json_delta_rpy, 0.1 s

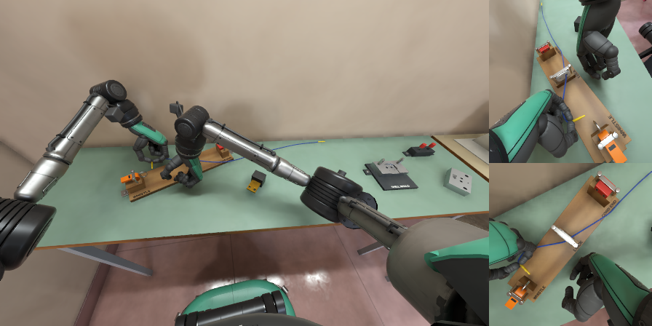R 459 131 56, -22 78 -58, 29 -52 -81, 5, tips 17 32 107, 18 61 108, 6 44 74, -10 40 66, -21 39 59. L 552 198 43, -35 31 -88, -18 90 39, 0, tips 18 -37 106, 19 -52 108, 7 -43 67, -10 -41 60, -22 -40 54. Base. Head -11 40. Camera 152 -17 460, 64 -15 -76, -19 -98 3

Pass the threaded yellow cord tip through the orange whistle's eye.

{"right": {"position": {"x": 4.5, "y": 15.2, "z": -1.6}, "rotation": {"roll": 0.6, "pitch": 0.6, "yaw": -2.1}, "grip": 0.06}, "left": {"position": {"x": 0.3, "y": 5.8, "z": 0.4}, "rotation": {"roll": 3.1, "pitch": 1.0, "yaw": 2.0}}}
